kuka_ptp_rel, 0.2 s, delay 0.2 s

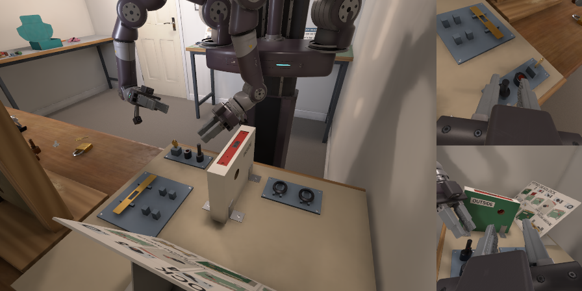R joints 57 55 52 63 -121 -96 -23, 349 -285 200, 43 90 2, 76 -38 52, 40. L joints -54 49 47 98 5 -70 1, 322 -145 102, 54 -62 -57, -75 -66 -1, 30. Torso joints 824. Base. Camera 892 138 491, -77 -31 -56, -36 93 -3

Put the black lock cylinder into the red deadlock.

L: PTP_REL {A1 0.67, A2 2.72, A3 -0.70, A4 -2.90, A5 -0.99, A6 0.91, A7 -0.34}
